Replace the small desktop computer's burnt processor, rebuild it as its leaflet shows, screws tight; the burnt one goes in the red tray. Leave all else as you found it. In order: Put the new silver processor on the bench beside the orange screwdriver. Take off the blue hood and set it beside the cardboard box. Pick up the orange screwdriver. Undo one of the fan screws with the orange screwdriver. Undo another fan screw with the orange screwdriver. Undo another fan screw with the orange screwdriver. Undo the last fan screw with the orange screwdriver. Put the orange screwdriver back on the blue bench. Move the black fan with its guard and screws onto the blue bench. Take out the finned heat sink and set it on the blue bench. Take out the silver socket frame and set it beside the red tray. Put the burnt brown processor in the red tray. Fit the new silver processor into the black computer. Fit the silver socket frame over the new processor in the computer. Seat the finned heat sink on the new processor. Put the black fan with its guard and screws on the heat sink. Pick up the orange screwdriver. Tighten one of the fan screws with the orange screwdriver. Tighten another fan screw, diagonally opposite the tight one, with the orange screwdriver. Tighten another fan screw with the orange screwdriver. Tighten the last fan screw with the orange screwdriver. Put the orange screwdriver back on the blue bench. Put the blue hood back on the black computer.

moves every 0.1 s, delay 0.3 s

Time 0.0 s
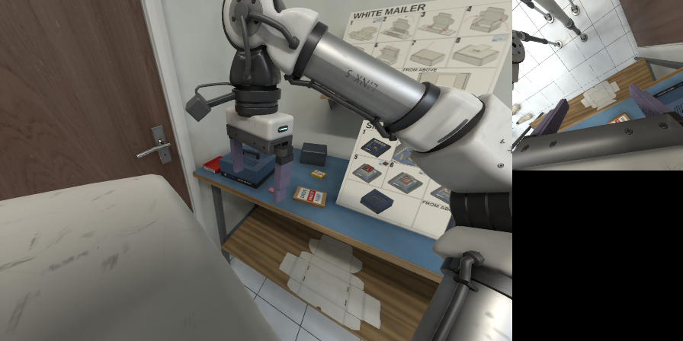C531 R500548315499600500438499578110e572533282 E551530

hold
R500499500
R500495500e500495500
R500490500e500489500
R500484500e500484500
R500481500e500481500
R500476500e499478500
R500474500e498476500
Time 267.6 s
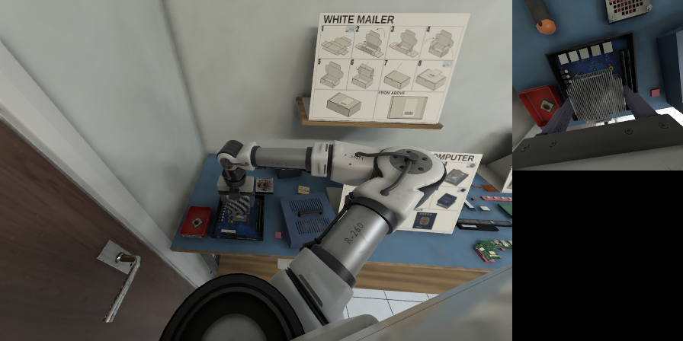C545 R484636337500600500600500493085e563557299 E484545

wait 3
R500500500
R500501500
R500502500
R500503500
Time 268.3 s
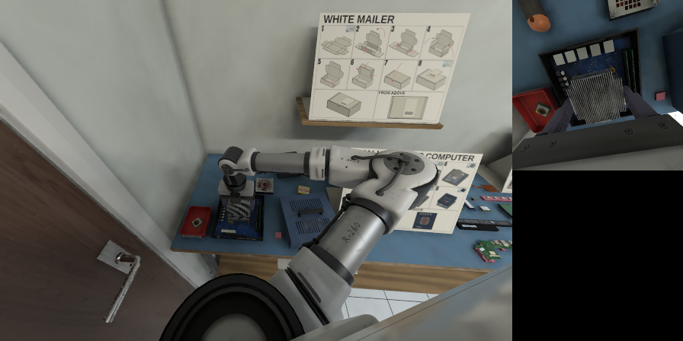C545 R484640337500600500600500493085e563559300 E484545

R500503500
R500503500
R500502500
R500502500
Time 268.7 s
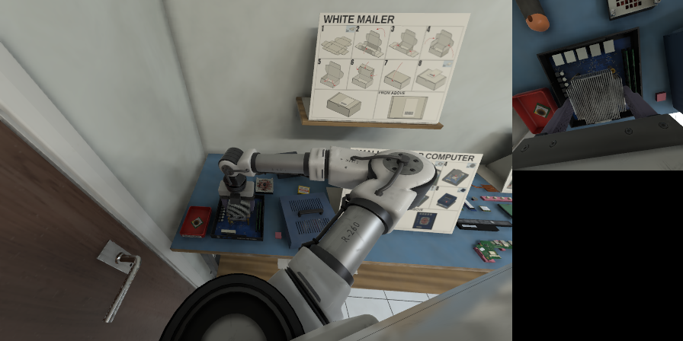C545 R484641337500600500600500493085e563560300 E484545

R500503500
R500504500
R500504500
R500505500
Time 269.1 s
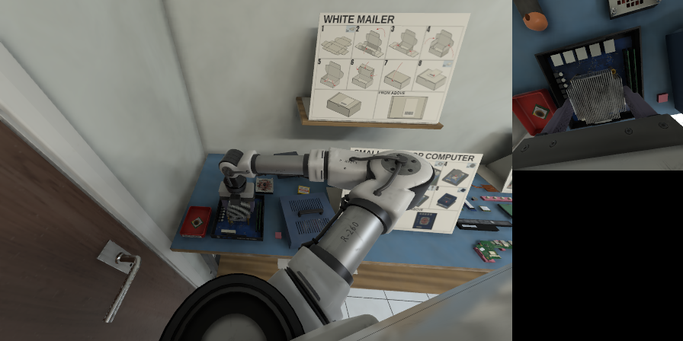C545 R484643337500600500600500493085e563560300 E484545

R500505500
R500505500
R500505500
R500505500
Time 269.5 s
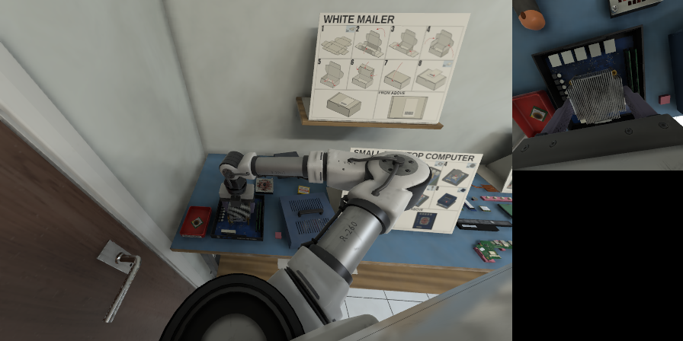C545 R484645337500600500600500493085e563561301 E484545

R500504500
R500504500
R500503500
R500499500
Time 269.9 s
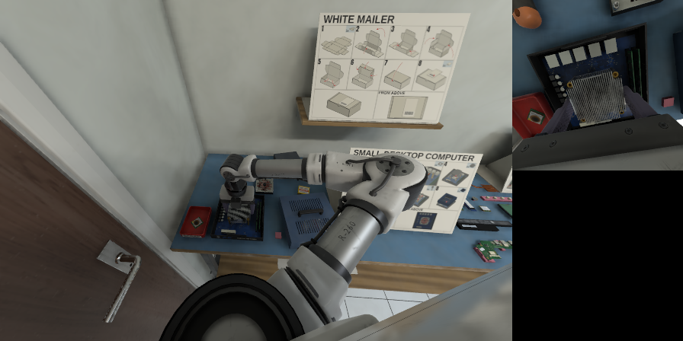C545 R484647337500600500600500493085e563563301 E484545

hold
hold
hold
hold
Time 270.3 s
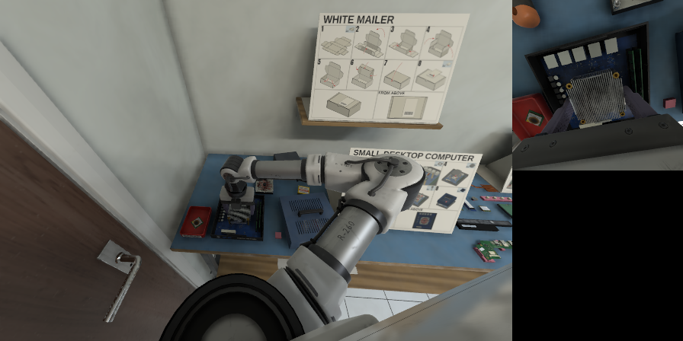C545 R484648337500600500600500493085e563563302 E484545

hold
R500499500500500500510
R500500500
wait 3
R500494500
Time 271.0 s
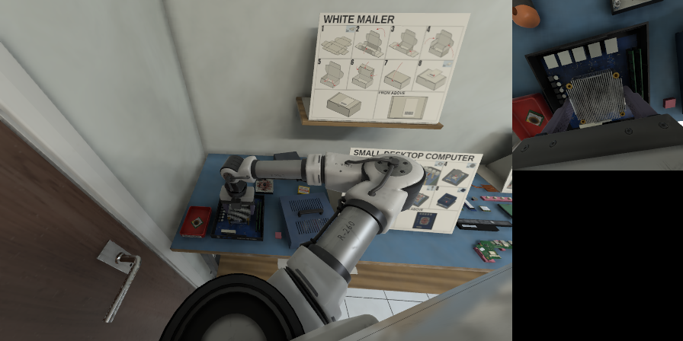C545 R484648337500600500600500493085e563563302 E484545

R500485500
R502472503
R506462508
R514466520
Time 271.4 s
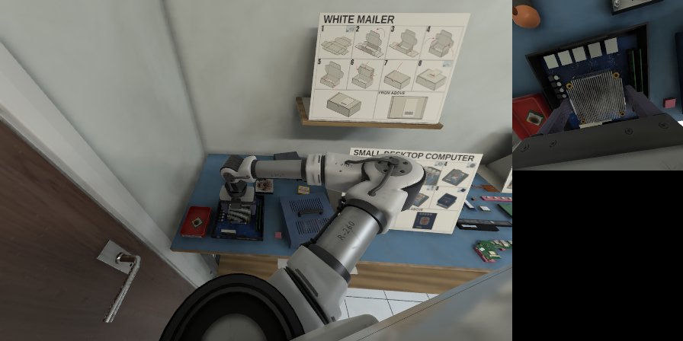C545 R484647337500600500600500493095e563563301 E484545

R523480534
R530493544
R532500547500499500500
R532502547
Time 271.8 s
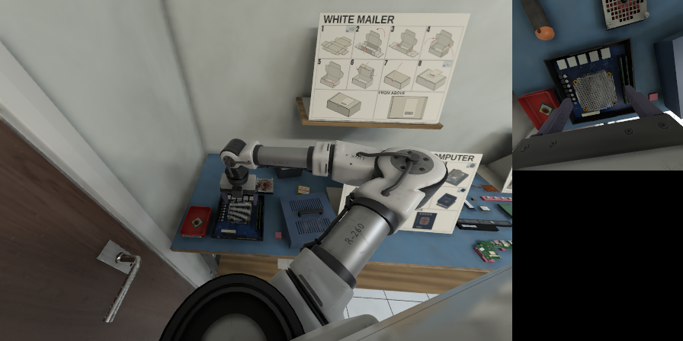C545 R487634341500600500600500493095e564556298 E484545

R531502547
R528506542
R523511534
R515517522
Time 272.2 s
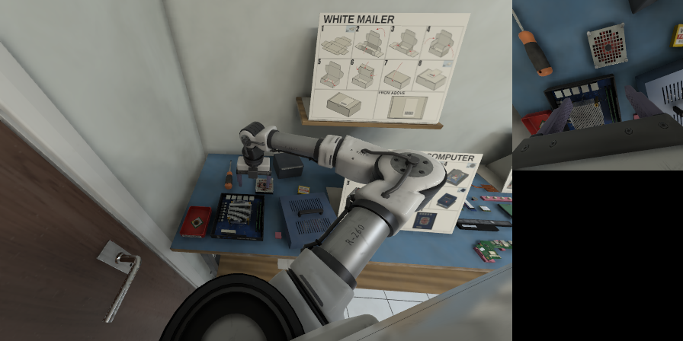C545 R500633360500600500600500494095e564558298 E484545

R508523512500499500500
R503524505
R501522502
R500515500
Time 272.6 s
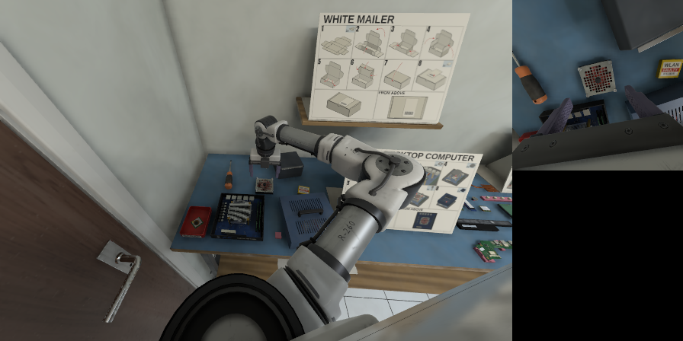C545 R510637374500600500600500494095e562563302 E484545

R500507500
hold
hold
hold
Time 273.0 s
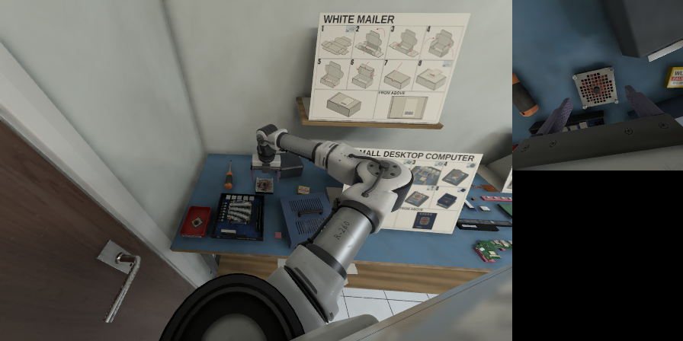C545 R511645375500600500600500495095e562568304 E484545

R499507500
R499515500
R499519500
R500518501
R500516500
